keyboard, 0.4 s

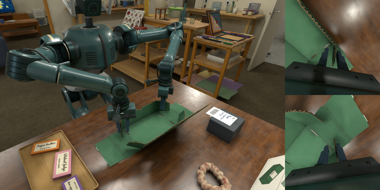R -71 520 532, 4 100 1, -99 4 -16, 25. L 118 520 708, 0 100 -8, 24 8 97, 26. Base. Camera 1314, 1 54 84, 100 -2 0

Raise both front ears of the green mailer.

R> a3 r37 s3 e5 l1 z33 L> d3 r37 w3 k1 q5 j1 z32
